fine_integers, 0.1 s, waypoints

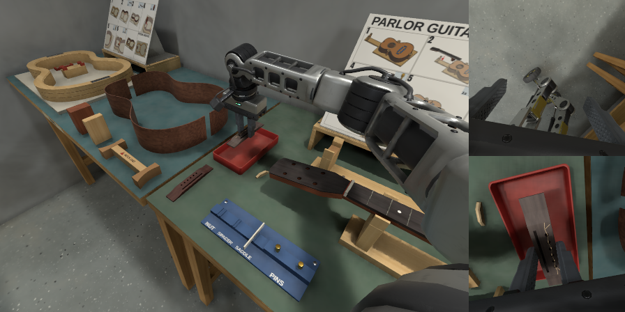R 575 -349 898, 5 -12 -99, 93 36 0, 27. L 270 328 1033, 0 -1 -100, 65 -76 1, 110. Base. Head -30 41. Camera 113 -42 1281, 65 -38 -66, -50 -87 0
57527,-34877,89849,17168,24936,-1116,2727,26953,32841,103340,29432,10808,-37,11000,0,0,0,-5240,7163

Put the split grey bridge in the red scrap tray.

57291,-35291,84838,17176,24932,-1111,0,26942,32822,103344,29497,10672,-56,11000,-1,-2,-3,-5314,7096
